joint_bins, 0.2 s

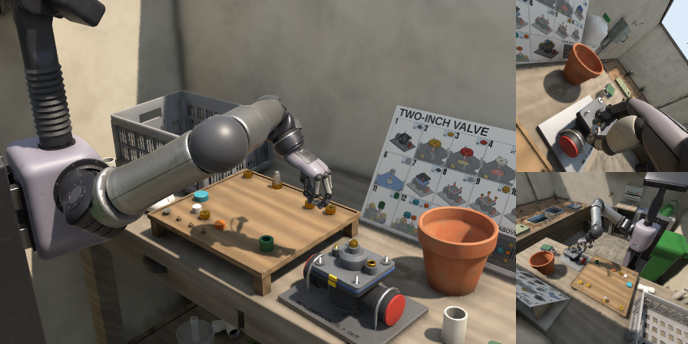R joints 140 47 46 110 85 96 -62, 482 -251 189, 1 -3 -100, 35 -94 3, 14, tips 13 26 105, 20 52 105, 5 53 105, -8 35 51. Torso joints 777. Base. Camera -179 -1133 768, 47 78 -42, 85 -53 -4

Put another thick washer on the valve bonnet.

123 130 122 109 123 123 120 1 128 128 128 128 128 128 128 128 128 128 128 128 128 128 128 128
